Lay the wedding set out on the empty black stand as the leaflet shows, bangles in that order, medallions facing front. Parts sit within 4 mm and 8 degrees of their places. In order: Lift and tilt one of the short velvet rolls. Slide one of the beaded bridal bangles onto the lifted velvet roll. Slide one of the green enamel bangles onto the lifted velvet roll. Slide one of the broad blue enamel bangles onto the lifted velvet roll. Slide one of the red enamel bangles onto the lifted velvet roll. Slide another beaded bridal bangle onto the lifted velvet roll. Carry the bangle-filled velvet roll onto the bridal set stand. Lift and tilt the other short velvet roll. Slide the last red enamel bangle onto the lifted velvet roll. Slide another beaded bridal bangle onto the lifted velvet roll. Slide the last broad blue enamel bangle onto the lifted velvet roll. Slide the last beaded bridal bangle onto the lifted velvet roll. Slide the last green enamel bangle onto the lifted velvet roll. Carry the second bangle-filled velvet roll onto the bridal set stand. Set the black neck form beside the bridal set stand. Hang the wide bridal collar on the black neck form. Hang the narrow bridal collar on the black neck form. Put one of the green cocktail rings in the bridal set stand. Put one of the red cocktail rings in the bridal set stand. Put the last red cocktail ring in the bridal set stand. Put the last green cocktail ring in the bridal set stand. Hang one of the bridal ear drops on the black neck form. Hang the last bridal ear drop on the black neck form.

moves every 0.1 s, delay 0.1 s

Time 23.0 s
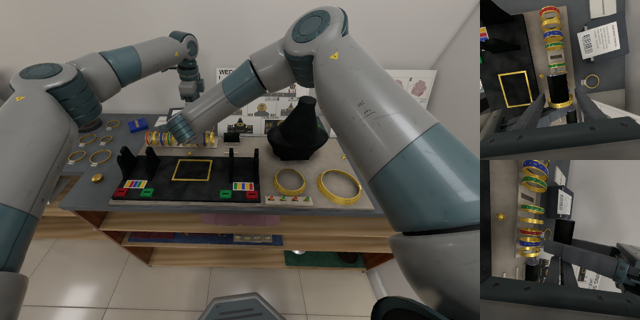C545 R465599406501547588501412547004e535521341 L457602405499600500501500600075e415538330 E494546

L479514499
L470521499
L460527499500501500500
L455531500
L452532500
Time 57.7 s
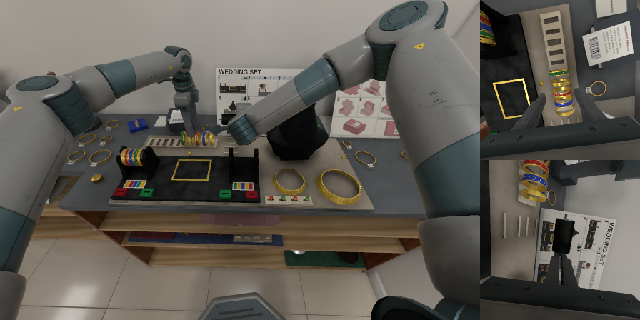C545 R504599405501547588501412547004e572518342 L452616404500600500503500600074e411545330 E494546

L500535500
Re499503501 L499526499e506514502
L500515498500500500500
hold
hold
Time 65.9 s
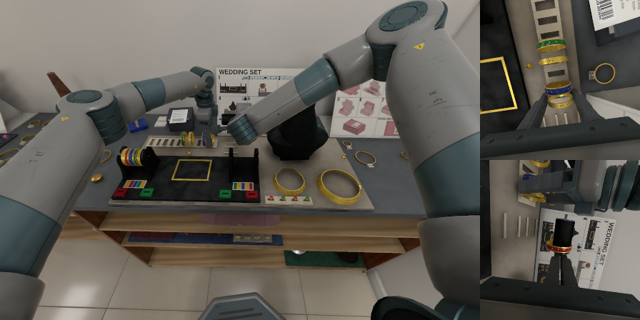C545 R504599405501547588501412547004e573518342 L468627405500600500503500600062e422551332 E494546

L500472499
L500458499
L501447499
L504444498
L512453497
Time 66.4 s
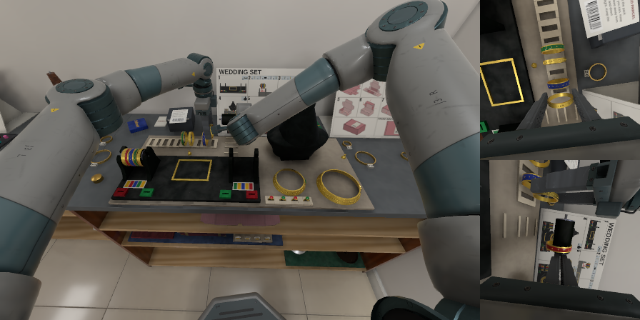C545 R504599405501547588501412547004e573518342 L468612405500600500503500600062e422542332 E494546

L522467497500499500500
L536483497
L546492497
L549497497
L546499497
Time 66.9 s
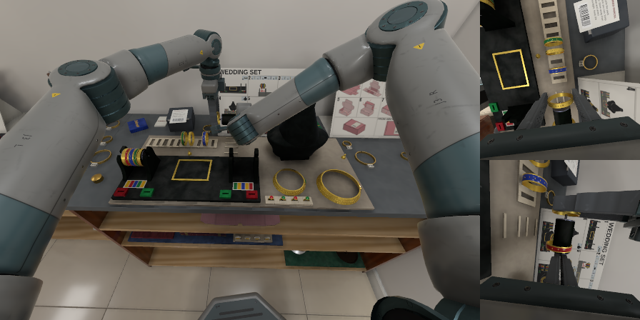C545 R504599405502547588501412547004e573518342 L481601404500600500502500600062e435537333 E494546

L536499498
L525500498501500500500
L513499498
L505500498
L501501498
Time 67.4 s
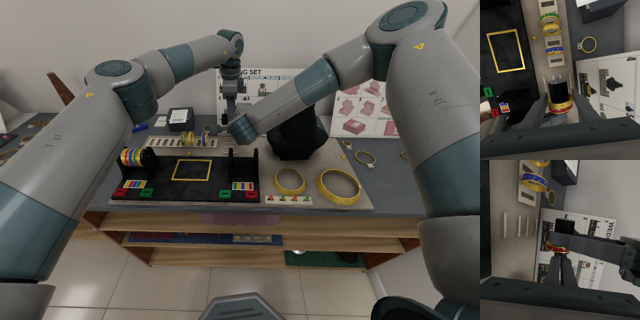C545 R504599405501547588501412547004e572518342 L493601404500600500502500600062e445537333 E494546

L499503498
hold
hold
hold
hold
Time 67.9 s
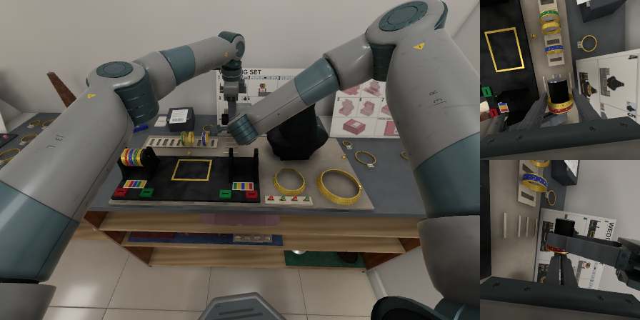C545 R504599405501547588501412547004e573518342 L493602404500600500502500600062e445538333 E494546

L500499498500500500513
hold
hold
L499499498
L496501498
L490506498
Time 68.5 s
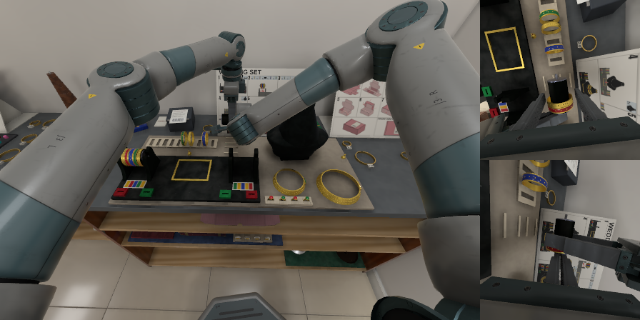C545 R504599405501547588501412547004e573518342 L493602404500600500502500600075e445538333 E494546

L479514499
L466523499
L454531500
L448537499500501500500
L446539499
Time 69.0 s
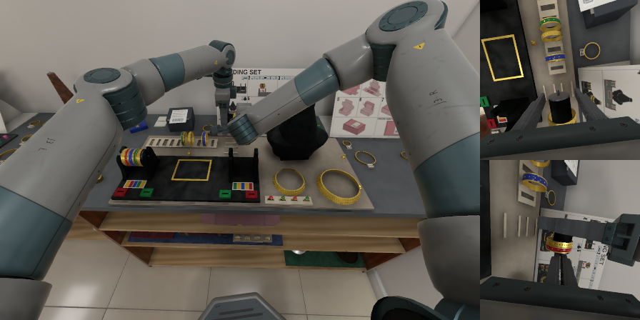C545 R504599405501547588501412547004e573518342 L481611404499600500502500600075e431543334 E494546

L447538499
L454532499
L466524499e481513497
L479514498e491507499
L490506499
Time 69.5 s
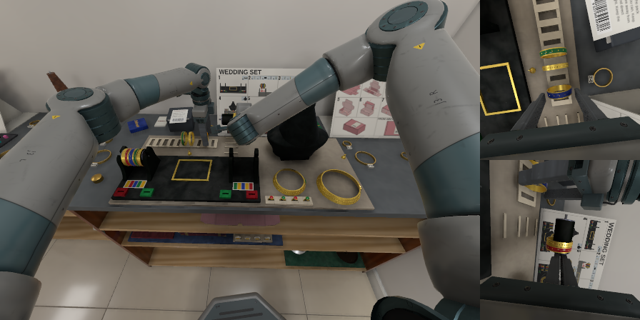C545 R504599405501547588501412547004e573518342 L462626405500600500503500600075e418550331 E494546

hold
hold
hold
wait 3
L501499499
hold
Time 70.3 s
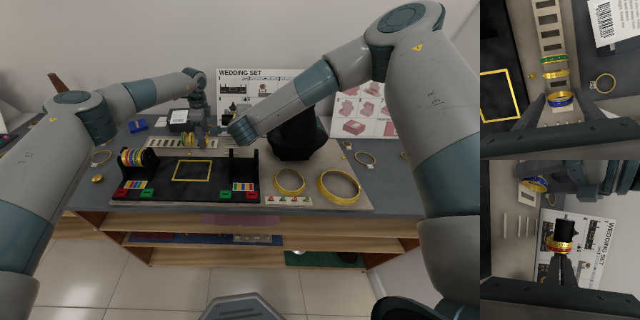C545 R504600405501547588501412547004e573519342 L461627405499600500503500600075e417551331 E494546

L501499499
hold
hold
L500498498500500500483
hold
hold
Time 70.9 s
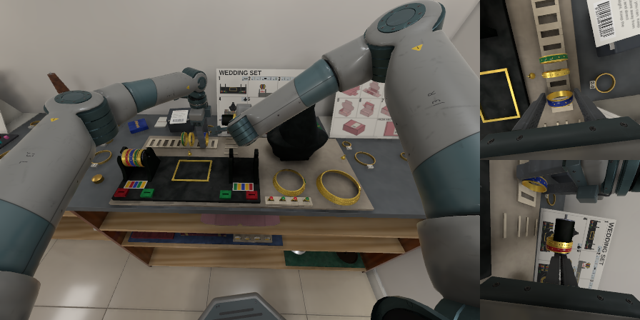C545 R504600405501547588501412547004e573519342 L461627405499600500503500600062e417551331 E494546

hold
L500496499500500500495
L500491499
L500480499
L500466498
L501453498
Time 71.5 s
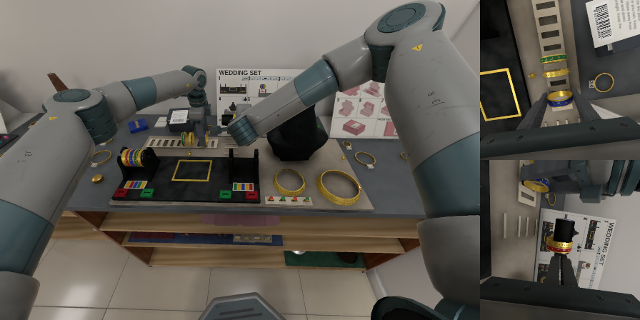C545 R504600405501547588501412547004e573519342 L461624405499600500503500600062e417548331 E494546

L503445498
L511449498
L522459498
L537474497
L550486497
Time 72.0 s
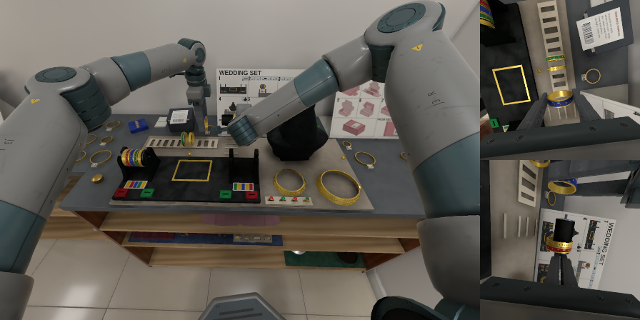C545 R504600405502547588501412547004e573519343 L465604405500600500503500600062e423538332 E494546

L556494497500500500500
L556498497
L546499497
L534499497
L519499497
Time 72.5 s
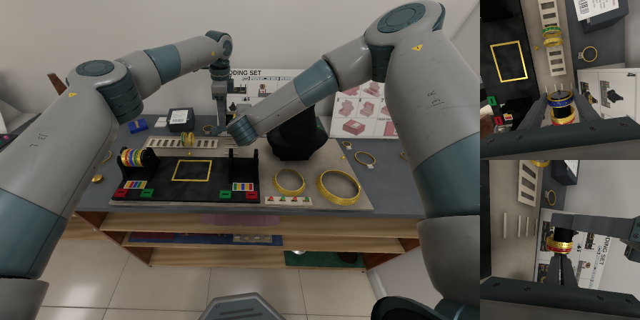C545 R504600405501547588501412547004e572519342 L487602404499600499502501600062e440537333 E494546

L509499498
L502500498
L500502499
L499503498
hold
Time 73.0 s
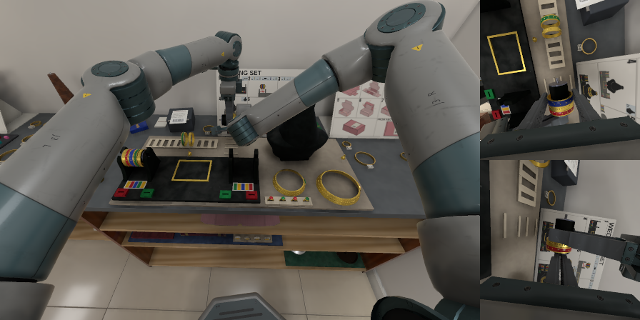C545 R504600405501547588501412547004e572519342 L491603404500600500502500600062e443538334 E494546

L499500498
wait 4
L499499498
hold
L498499498
hold
L499499498
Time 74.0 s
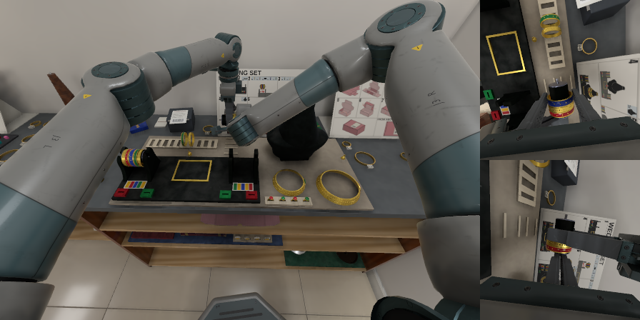C545 R504600405501547588501412547004e572519342 L491603404500600500502500600062e442538334 E494546

hold
hold
L500499498500499500513
hold
L499499498
hold
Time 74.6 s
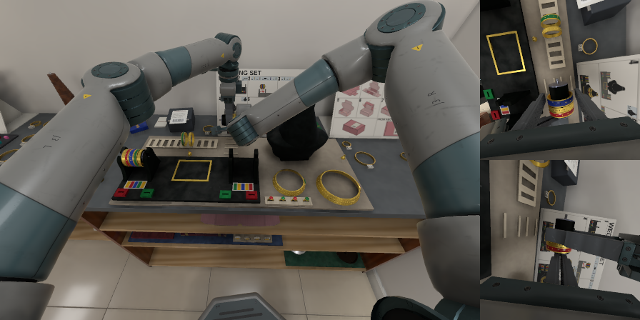C545 R504600405501547588501412547004e572519342 L491603404500600500502500600075e442538334 E494546

L495501498
L489504498
L477510499
L464517499
L452524500
L444529500
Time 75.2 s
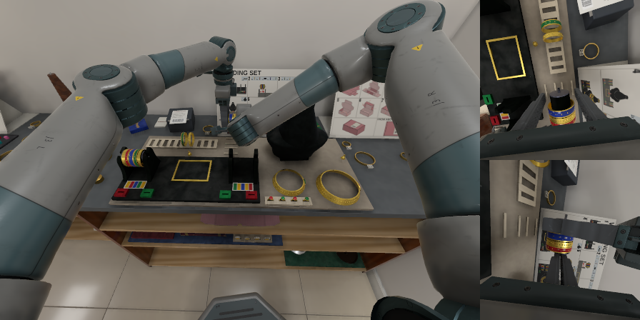C545 R504600405501547588501412547004e572519342 L482607404499600500502500600075e432541333 E494546

L439531500500500499500
L438531499
L440530499
L443528499
L451524500
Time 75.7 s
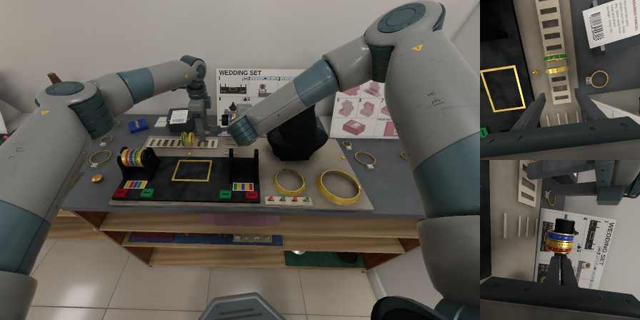C545 R504600405501547588501412547004e573519342 L457621405501600500502500600075e412548330 E494546

L463518499
L477511499
hold
hold
hold
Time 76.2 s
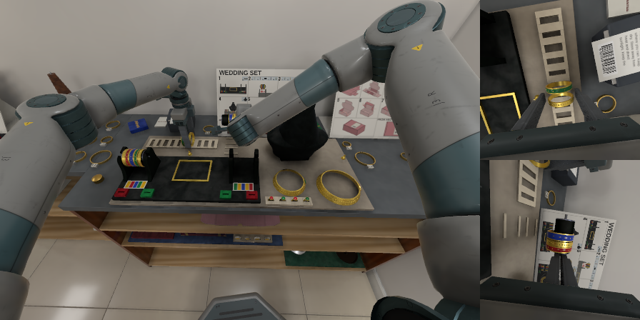C545 R504600405502547588501412547004e573519342 L445627405501600500502500600075e406551328 E494546

hold
hold
hold
L501499499
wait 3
L501498499500500500483
hold
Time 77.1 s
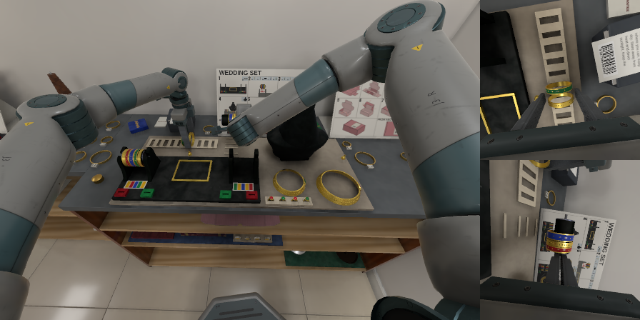C545 R504600405501547588501412547004e573519342 L445628405500600500502500600075e407551328 E494546

hold
hold
L500498498
L500493498500500500495
L500486498
L500472499
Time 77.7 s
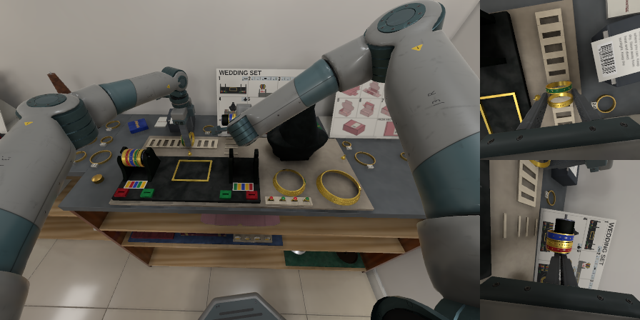C545 R504600405502547588501412547004e573519342 L445626405500600500502500600062e407550328 E494546

L501459499
L502449499
L506446498
L518454498
L532466498
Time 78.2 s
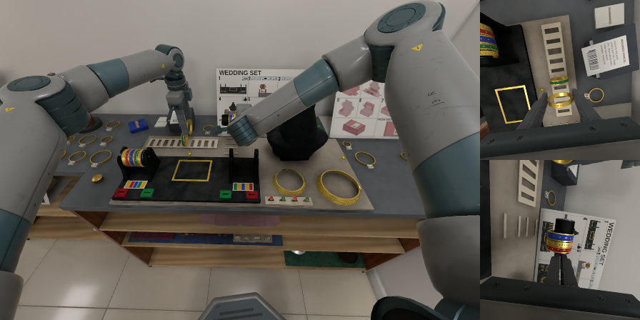C545 R504600405502547588501412547004e573519342 L447607405501600500502500600062e408540328 E494546

L547481498
L556491497
L562497497
L563499497
L560499497
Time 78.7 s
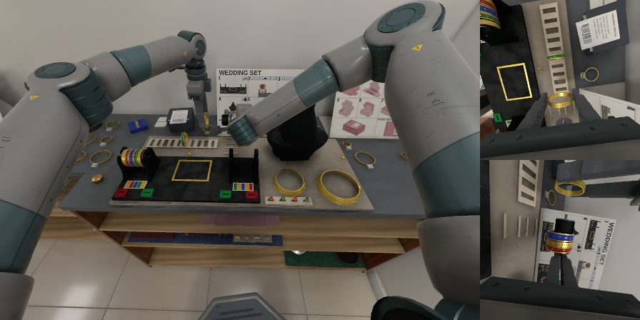C545 R504600405502547588501412547004e573519342 L470602405500600499502501600062e424538332 E494546

L553499497501501499500
L541499497
L528499498
L514499498
hold
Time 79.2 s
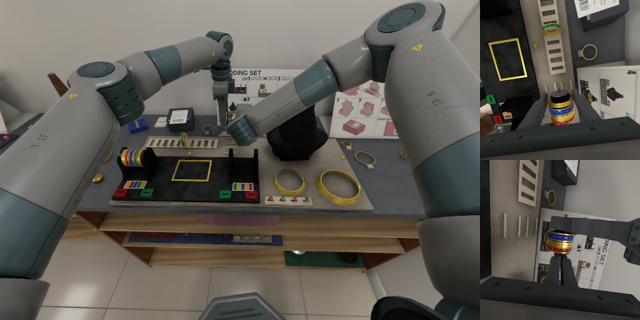C545 R504600405501547588501412547004e572519342 L486602404501600500502500600062e437538333 E494546

L501501498
L500503498
hold
hold
hold
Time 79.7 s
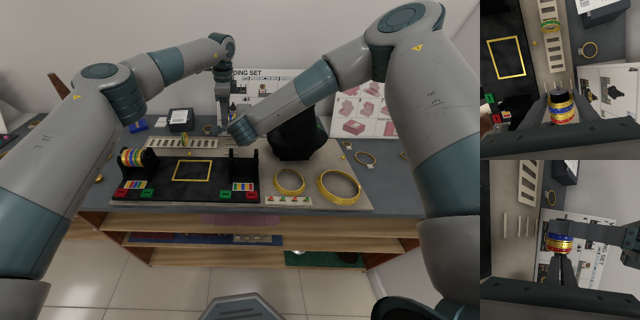C545 R504600405501547588501412547004e572519342 L487603404501600500502500600062e438539334 E494546

hold
hold
hold
L498499498
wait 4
L500499498500500500513
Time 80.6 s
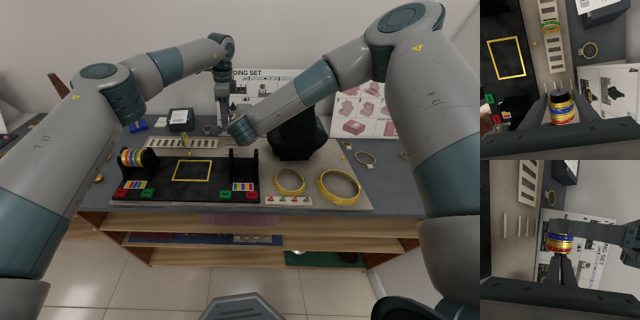C545 R504600405501547588501412547004e572519342 L486603404501600500502500600062e437539334 E494546

hold
hold
hold
L495501498
L488505499
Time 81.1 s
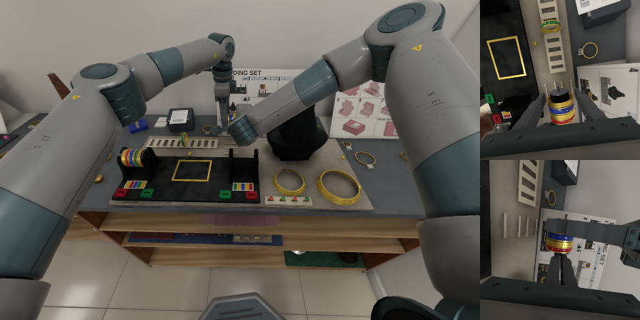C545 R504600405501547588501412547004e572519342 L486603404501600500502500600075e437539334 E494546

L475511499
L461518500e472507498
L447524500500500501500e464510497
L439528500e459514495
L436529499e457518494
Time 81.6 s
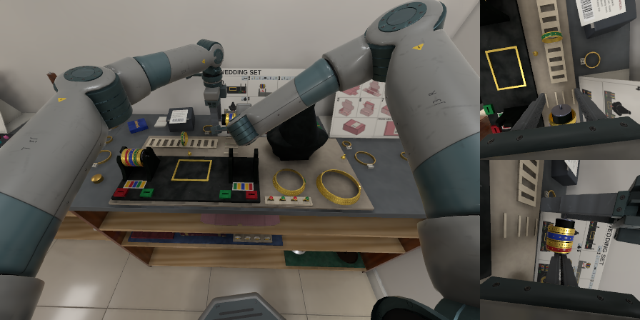C545 R504599405501547588501412547004e573518342 L472609405500600500503500600075e424541332 E494546

L435531499
L437530500
L439529500
L448524500
L460518499
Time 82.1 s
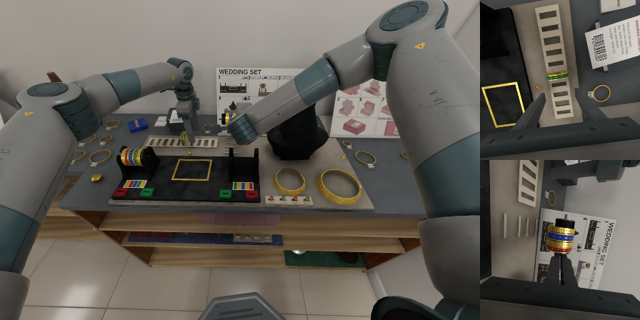C545 R504599405501547588501412547004e573518342 L446622405500600500503500600075e406548328 E494546

L475511499
hold
hold
hold
L500499498
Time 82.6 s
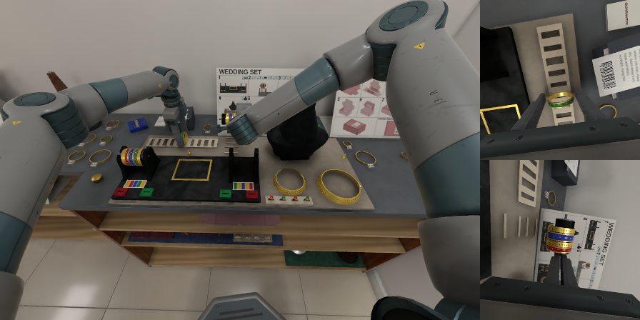C545 R504599405502547588501412547004e573518342 L437627405500600500503500600075e403550327 E494546

hold
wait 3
L501498499
L502498499
hold
hold
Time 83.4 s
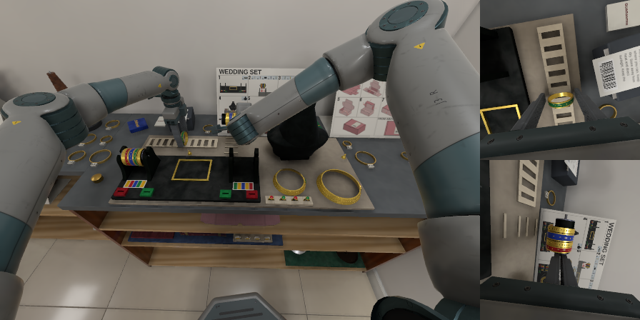C545 R504599405502547588501412547004e573518342 L437627405500600500503500600075e403550327 E494546

hold
L500499499500500500483
hold
hold
hold
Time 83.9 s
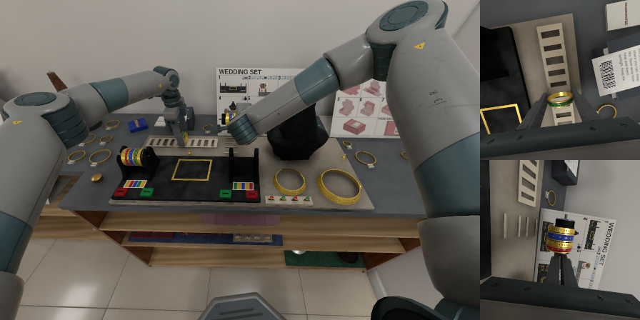C545 R504599405502547588501412547004e573518342 L437626405500600500503500600062e403550327 E494546

L501498498500500500495
L501494498
L501487498
L500475499
L500463499
L501453499
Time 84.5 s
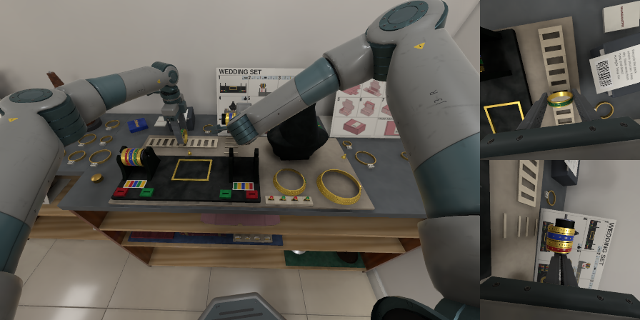C545 R504599405502547588501412547004e573518342 L437620405500600500503500600062e403546327 E494546

L504448498
L513453498
L524462497500499501500
L538477497
L549488498
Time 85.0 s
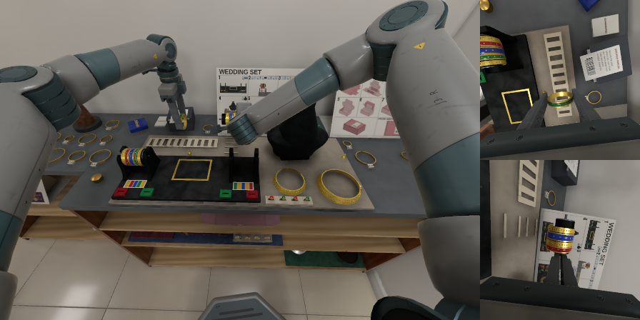C545 R504599405502547588501412547004e573518342 L444602405500600500502500600062e408537328 E494546

L556496497500500500500
L559498497
L560498497
L559499497
L555499497
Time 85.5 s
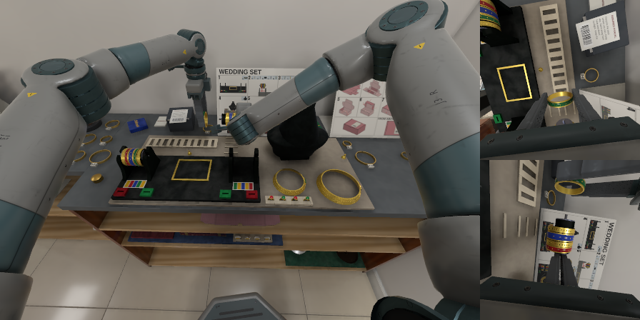C545 R504599405502547588501412547004e573518342 L469601405499600499502501600062e424536332 E494546

L548499497501500499500
L536499497
L524499498
L512499498
hold
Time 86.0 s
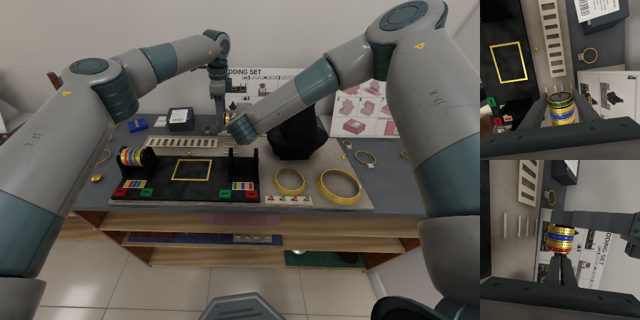C545 R504599405501547588501412547004e573518342 L484601404500600500502500600062e435537333 E494546

L501501498
L500503498
hold
L499501499
hold
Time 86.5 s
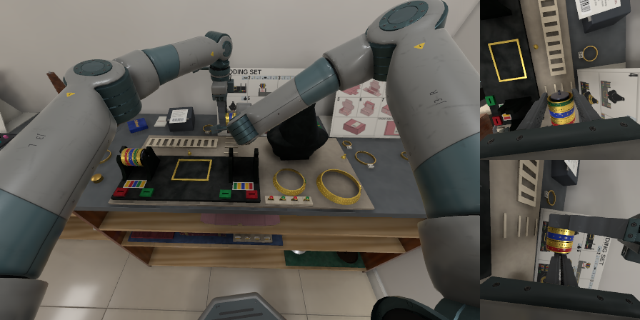C545 R504599405502547588501412547004e573518342 L484602404500600500502500600062e436537333 E494546

hold
hold
hold
L499499498
hold
L498499498
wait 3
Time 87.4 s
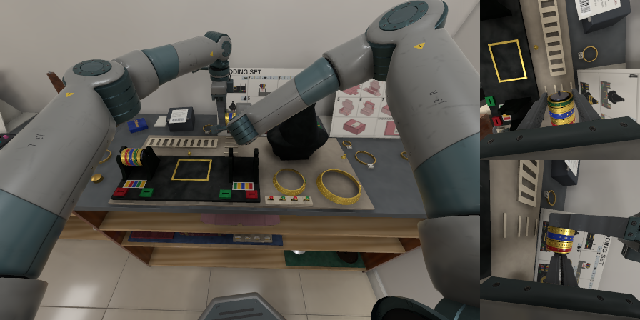C545 R504599405501547588501412547004e573518342 L484602404500600500502500600062e435537333 E494546

hold
L500499498500500500513
hold
hold
hold
L501499498
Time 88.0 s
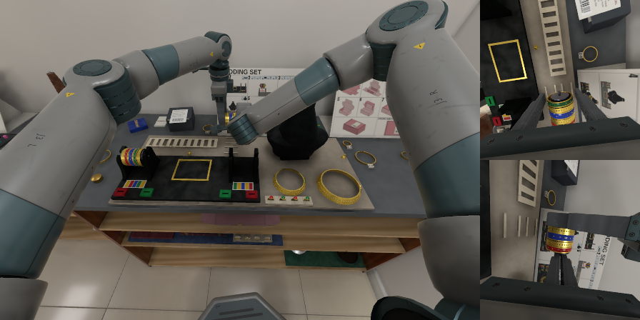C545 R504599405502547588501412547004e573518342 L484602404500600500502500600075e435537333 E494546

L505500498
L511500498
L517501498
L519501498
L518501497
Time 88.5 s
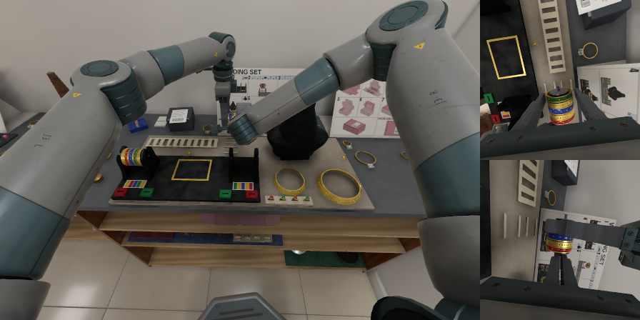C545 R504599405502547588501412547004e573518342 L489603404500600500502500600075e440538333 E494546

L512500498
hold
hold
hold
L499499498500500500480
hold
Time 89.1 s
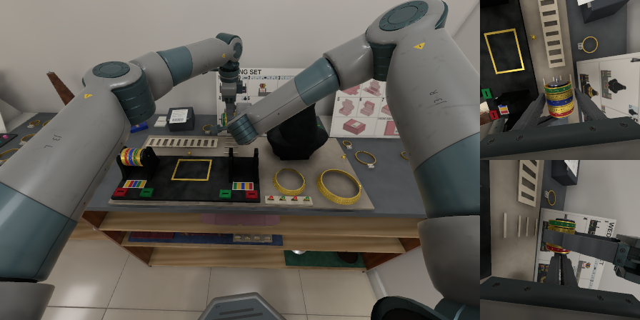C545 R504599405501547588501412547004e573518342 L492603404500600500502500600075e443538334 E494546

hold
hold
L499498498
L499496498500500500492
L499492498
L500490498
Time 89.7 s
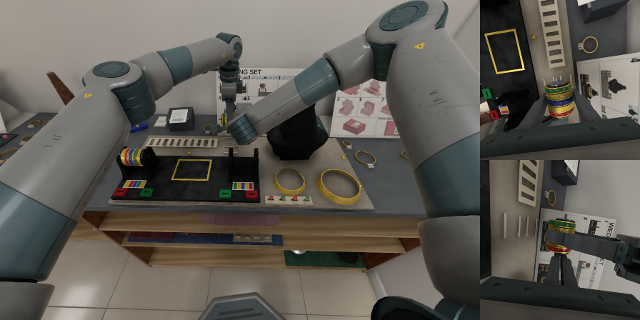C545 R504599405501547588501412547004e573518342 L492603404500600500502500600062e443538333 E494546

L500489498
L500492498
hold
hold
hold
R499499499500500500520
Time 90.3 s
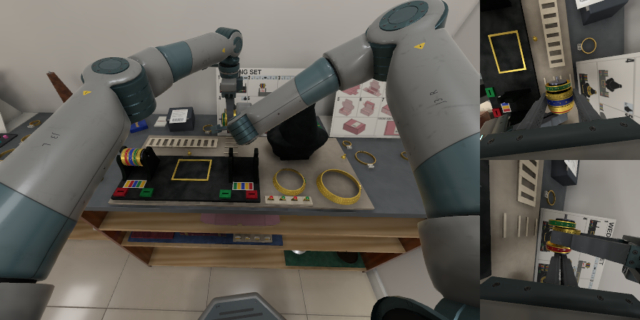C545 R504599405501547588501412547004e573518342 L492600404500600500502500600062e444536333 E494546

hold
hold
hold
R503498498
R510498497e507499499
